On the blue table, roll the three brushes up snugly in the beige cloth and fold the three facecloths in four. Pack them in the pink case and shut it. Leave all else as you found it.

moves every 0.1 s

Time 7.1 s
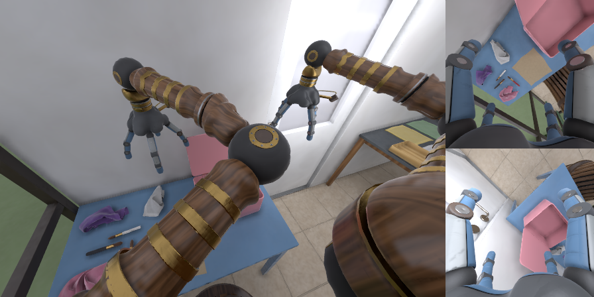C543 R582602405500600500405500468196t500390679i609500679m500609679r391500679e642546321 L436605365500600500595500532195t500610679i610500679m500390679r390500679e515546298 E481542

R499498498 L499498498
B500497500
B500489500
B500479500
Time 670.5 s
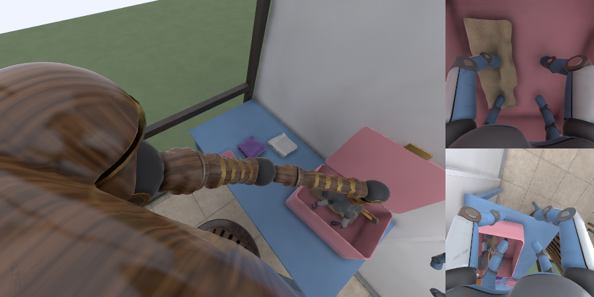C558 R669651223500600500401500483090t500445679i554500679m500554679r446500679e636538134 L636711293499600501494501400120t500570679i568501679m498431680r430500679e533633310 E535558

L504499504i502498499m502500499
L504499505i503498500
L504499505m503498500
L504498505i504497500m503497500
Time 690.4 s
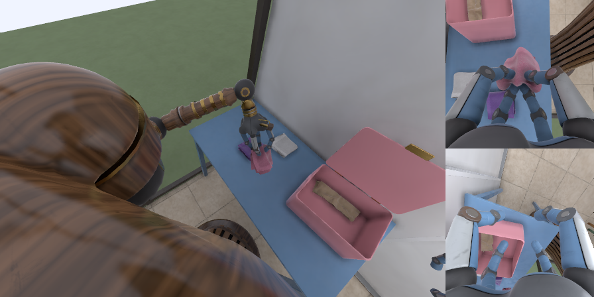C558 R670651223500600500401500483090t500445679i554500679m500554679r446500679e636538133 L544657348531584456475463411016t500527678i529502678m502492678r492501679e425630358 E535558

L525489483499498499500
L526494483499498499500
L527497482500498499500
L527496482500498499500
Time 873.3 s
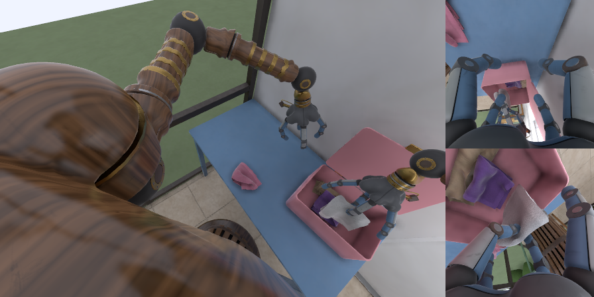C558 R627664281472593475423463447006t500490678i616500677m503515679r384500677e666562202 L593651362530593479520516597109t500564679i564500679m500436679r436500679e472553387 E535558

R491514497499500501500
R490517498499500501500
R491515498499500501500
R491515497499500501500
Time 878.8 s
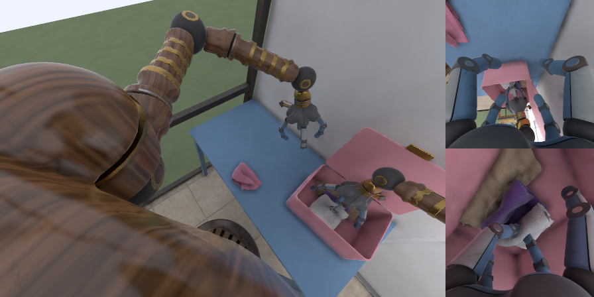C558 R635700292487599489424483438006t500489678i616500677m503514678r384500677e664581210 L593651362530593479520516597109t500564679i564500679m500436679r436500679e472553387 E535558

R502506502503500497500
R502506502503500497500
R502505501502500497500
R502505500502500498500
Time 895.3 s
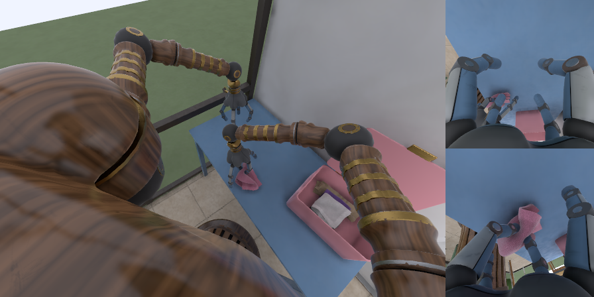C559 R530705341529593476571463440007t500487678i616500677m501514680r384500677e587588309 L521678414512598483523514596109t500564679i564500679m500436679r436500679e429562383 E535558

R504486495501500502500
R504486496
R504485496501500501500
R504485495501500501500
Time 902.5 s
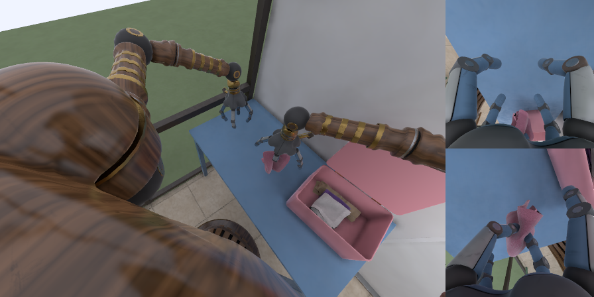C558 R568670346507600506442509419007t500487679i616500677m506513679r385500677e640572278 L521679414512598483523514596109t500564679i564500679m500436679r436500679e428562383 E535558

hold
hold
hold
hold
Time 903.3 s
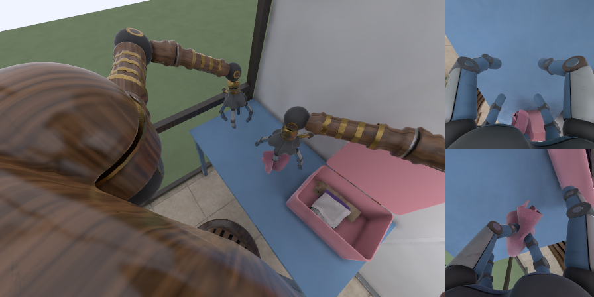C558 R568670347507600506442509419007t500487679i616500677m506513679r385500677e640572278 L521679414512598483523514596109t500564679i564500679m500436679r436500679e428562383 E535558

R481501496497507504500
R477501496497508505500
R476501496497508505500
R477501495496508505500
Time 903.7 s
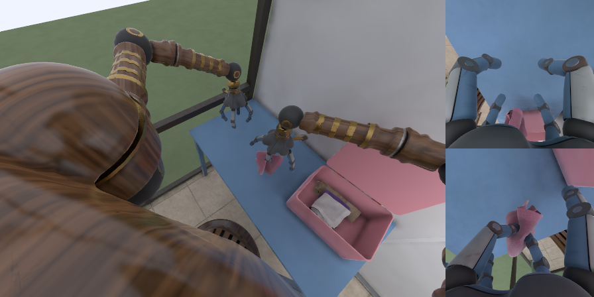C558 R558671345501600501433501426006t500487679i616500677m506513679r385500677e637576281 L521679414512598483523514596109t500564679i564500679m500436679r436500679e428562383 E535558

R478501494496508505500
R478501495497508505500
R478501496497508505500
R479502496496507504500
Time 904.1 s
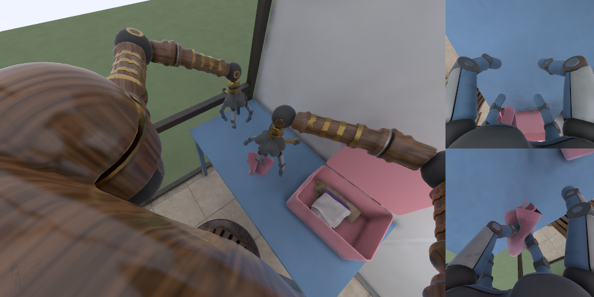C558 R548672344493600495425492435006t500488678i616500677m507513679r385500677e633581283 L521679414512598483523514596109t500564679i564500679m500436679r436500679e428562383 E535558

R480503497496507504500
R481505498496508504500
R483505497496509504500
R483504497497508504500
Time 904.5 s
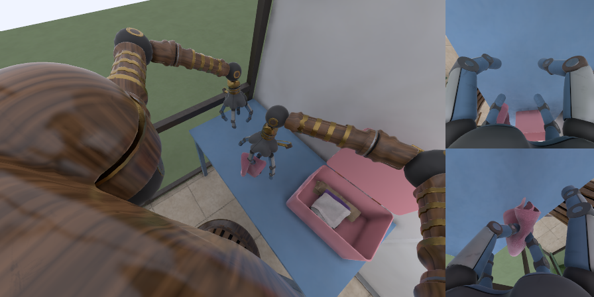C558 R540674343488599490419484443006t500488678i616500677m507513679r385500677e629586286 L521679414512598483523514596109t500564679i564500679m500436679r436500679e428562383 E535558

R483504498497508504500
R484505498496508503500
R487505499496507503500
R495506501497504504500
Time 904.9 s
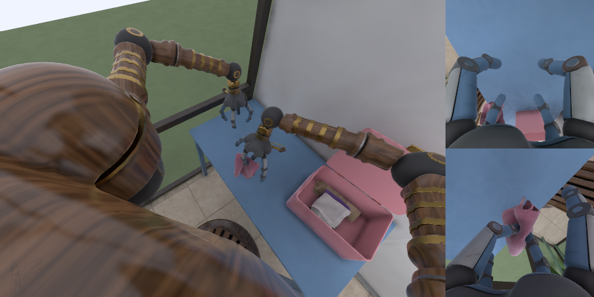C558 R532678343481597486413476456006t500488678i616500677m507513679r385500677e625590287 L521679414512598483523514596109t500564679i564500679m500436679r436500679e428562383 E535558

R505507503498501504500
R510508504498500504500
R510508504498500504500
R509507505498500503500
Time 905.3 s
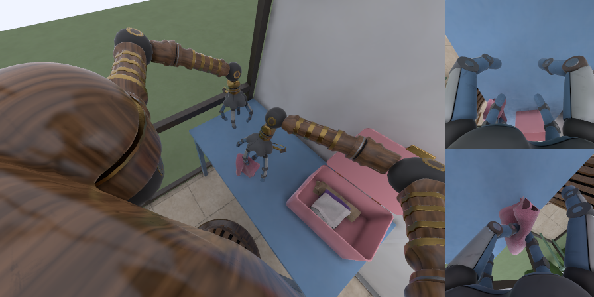C558 R535682345475595483415470458006t500488678i616500677m507513679r385500677e626594285 L521679414512598483523514596109t500564679i564500679m500436679r436500679e428562383 E535558

R509507505498500503500
R509507506
R510506506499501502500
R511505506499501502500
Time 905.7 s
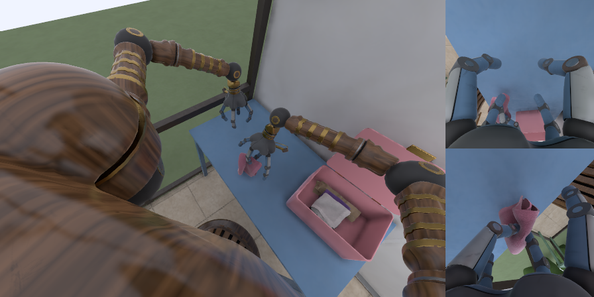C559 R539685348471594480416465459006t500488678i616500677m507513679r385500677e626597284 L521679414512598483523514596109t500564679i564500679m500436679r436500679e428562383 E535558

R512505506
R512504506499500501500
R512504506499500502500
R511505507
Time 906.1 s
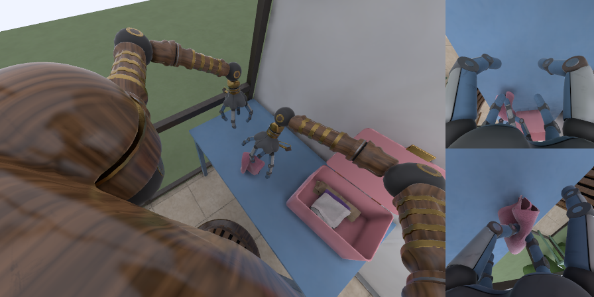C558 R544688351469593478417463459006t500488678i616500677m507514679r385500677e626599283 L521679414512598483523514596109t500564679i564500679m500436679r436500679e428562383 E535558

R511505506499500501500
R511505506499500501500
R511505506499500501500
R511505506500500501500
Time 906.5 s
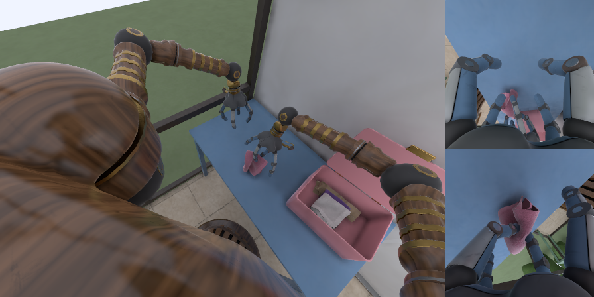C559 R549691354467592477417460460006t500489678i616500677m507514679r385500677e624600284 L521679414512598483523514596109t500564679i564500679m500436679r436500679e428562383 E535558

R512504507
R512503507500500501500
R512503506500499501500
R511504506
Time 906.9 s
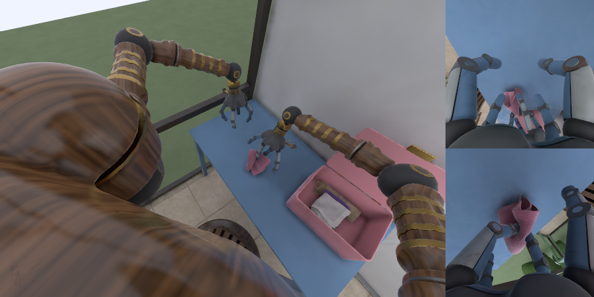C558 R553693358466591476418459459006t500489678i616500677m507514679r385500677e623601284 L521679414512598483523514596109t500564679i564500679m500436679r436500679e428562383 E535558

R511503507
R511503507501499500500
R512503506
R512504506500499501500
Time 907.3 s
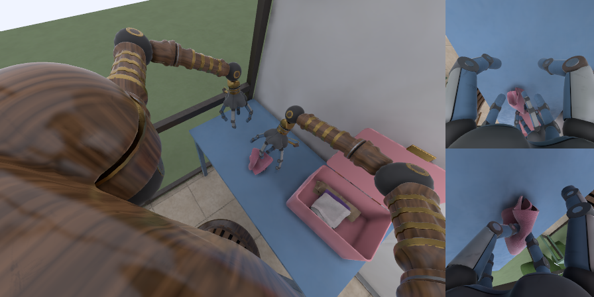C559 R559696361466591476419459458006t500489678i616500677m507514679r385500677e622601285 L521679414512598483523514596109t500564679i564500679m500436679r436500679e428562383 E535558

R511503506
R506501503
R502499500
hold
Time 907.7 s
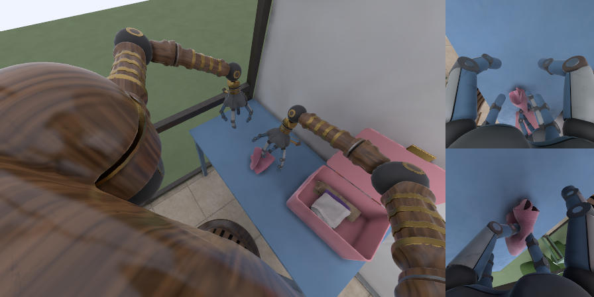C559 R562698364465591476420458457006t500489678i616500677m507514679r385500677e620601286 L521679414512598483523514596109t500564679i564500679m500436679r436500679e428562383 E535558

hold
hold
R504501501500499500500
R509504504501498501500
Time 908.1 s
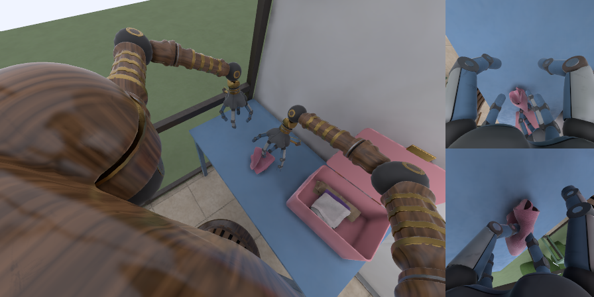C558 R563698364466591476420458457006t500489678i616500677m507514679r385500677e620601286 L521679414512598483523514596109t500564679i564500679m500436679r436500679e428562383 E535558

R510505506
R510505506501499500500
R510505505501498500500
R511504505
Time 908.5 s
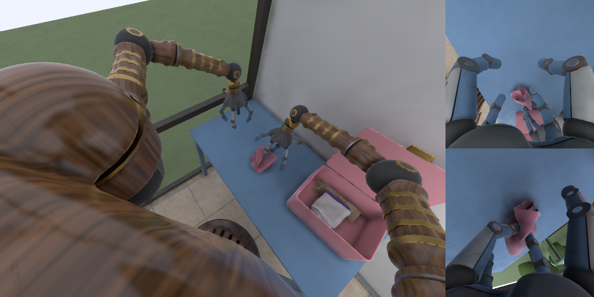C559 R567701367465591476422458454006t500489678i616500677m507514679r385500677e617602288 L521679414512598483523514596109t500564679i564500679m500436679r436500679e428562383 E535558

R510504505501499500500
R510504505501498500500
R509505505501498500500
R508505504501499500500
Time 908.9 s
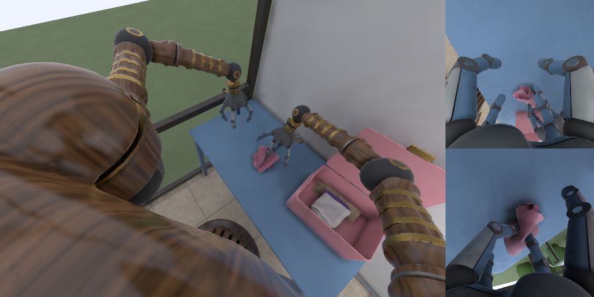C559 R571704370466591476423458452006t500489678i616500677m507514679r385500677e614603290 L521679414512598483523514596109t500564679i564500679m500436679r436500679e428562383 E535558

R506505502501499500500
R505505501501499500500
R504506501501499500500
R504506501
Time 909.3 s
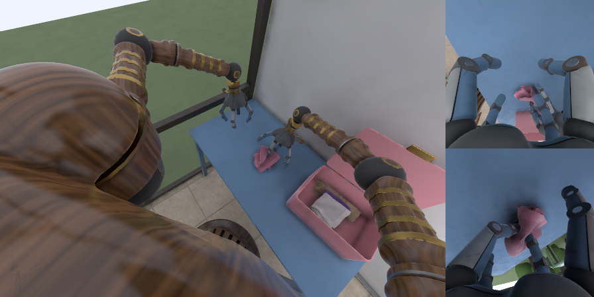C559 R574707372466591476424458450006t500488678i616500677m507514679r385500677e611604291 L521679414512598483523514596109t500564679i564500679m500436679r436500679e428562383 E535558

R504506501501499499500
R504506501
R504506501501499500500
R504506501
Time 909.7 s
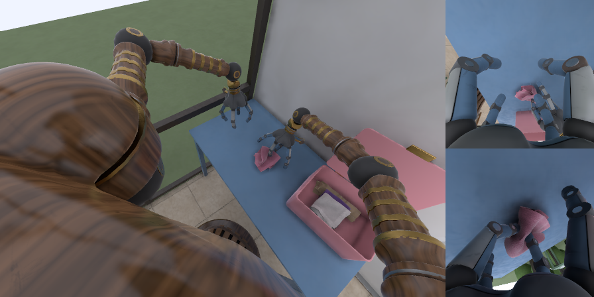C559 R576711373466591476425459449006t500488678i616500677m507514679r385500677e608605293 L521679414512598483523514596109t500564679i564500679m500436679r436500679e428562383 E535558

R502503500501500499500
R501499498501500499500
hold
hold
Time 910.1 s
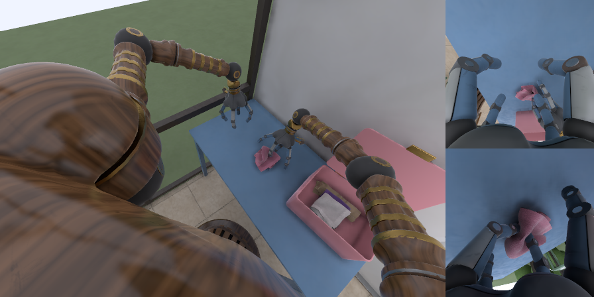C559 R576712373467592477425460448006t500488678i616500677m507514679r385500677e607606293 L521679414512598483523514596109t500564679i564500679m500436679r436500679e428562383 E535558

hold
hold
hold
R499497498
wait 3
R501497498501500499500t500509494i503500499m493482489r497500499
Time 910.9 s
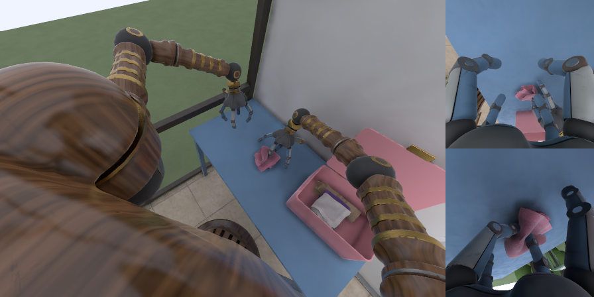C559 R576712374467592477425460448006t500488678i616500677m507514679r385500677e607606293 L521679414512598483523514596109t500564679i564500679m500436679r436500679e428562383 E535558

R502497498502500498500t500497498i514500492m493496495r485500492
R502497499503500497500t500485501i522500487m493512499r476500485
R501497499503500497500t500482501m494518500r479500486
R502497499502500497500t500484501i516500488m496519501r485500489
